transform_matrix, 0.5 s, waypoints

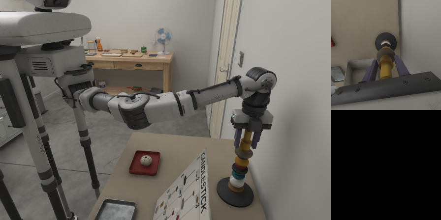R 888 -121 227, 0 0 -100, 100 9 0, 46. Base. Camera 695 -685 617, -13 89 -44, 99 14 0
matrix: -0.091 0.996 0.001 0.888 0.996 0.091 -0.001 -0.121 -0.001 0.001 -1.000 0.227; gripper: 0.046
base: 0.000 0.000 0.000

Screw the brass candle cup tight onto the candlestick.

matrix: -0.937 0.349 -0.005 0.888 0.349 0.937 0.001 -0.122 0.005 0.000 -1.000 0.228
